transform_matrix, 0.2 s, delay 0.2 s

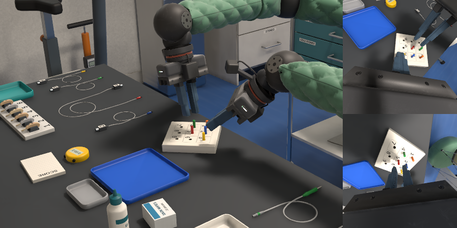R 645 -670 879, 3 26 -97, -99 12 0, 15. L 653 -587 871, 42 -64 -64, -84 -55 0, 0. Camera 1460 252 1437, -58 -70 -42, -75 65 -6
right matrix: -0.118 -0.993 0.031 0.645 -0.959 0.122 0.255 -0.670 -0.257 0.000 -0.966 0.879; gripper: 0.015
left matrix: 0.349 -0.838 0.420 0.653 -0.541 -0.546 -0.640 -0.587 0.766 -0.004 -0.643 0.871; gripper: 0.000

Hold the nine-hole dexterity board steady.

right matrix: -0.118 -0.993 0.031 0.647 -0.959 0.122 0.255 -0.668 -0.257 0.001 -0.966 0.874
left matrix: 0.349 -0.838 0.420 0.654 -0.541 -0.546 -0.640 -0.584 0.765 -0.003 -0.644 0.866
